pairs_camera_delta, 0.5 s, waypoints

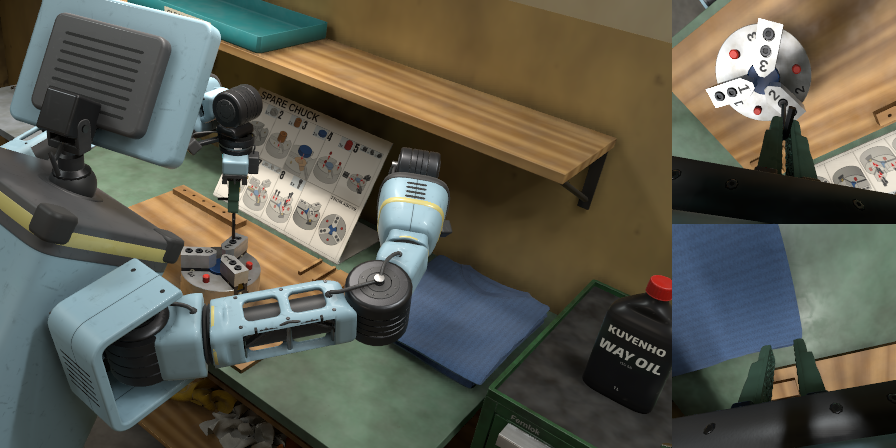R 120 84 1344, -11 86 50, -65 32 -69, 22. L -204 -38 1413, -11 86 50, -11 -51 85, 6. Base. Camera 893, 11 -86 -50

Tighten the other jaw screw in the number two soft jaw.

R: position x=+0 y=+1 z=+0 rotation rx=-0.1 ry=+0.0 rz=-0.2 | L: position x=+2 y=+2 z=-3 rotation rx=+7.7 ry=-57.7 rz=-33.4 grip=-6 | base forward=+0 left=+0 turn_left=+0.0
